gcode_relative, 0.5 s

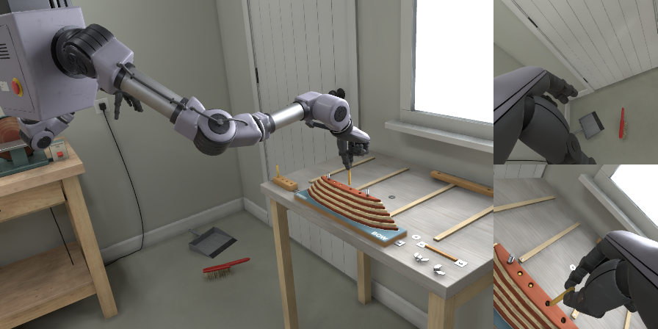R 547 -615 175, 0 0 -100, 100 -8 0, 0, tips 15 37 125, 21 54 126, 5 45 63, -12 43 56, -28 40 51. L 459 354 294, 1 0 -100, -100 1 -1, 96, tips 15 12 123, 26 -105 124, 5 -106 125, -16 -106 122, -39 -100 104. Base. Camera -502 -1165 661, 69 63 -36, 64 -76 -13

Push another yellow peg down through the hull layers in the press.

T1 G91 G1 X0.8 Y-1.5 Z-4.8 A0.3 B-0.5 C0.0 S0.0
T1 M100 (index) 0.0 -1.5 -1.0
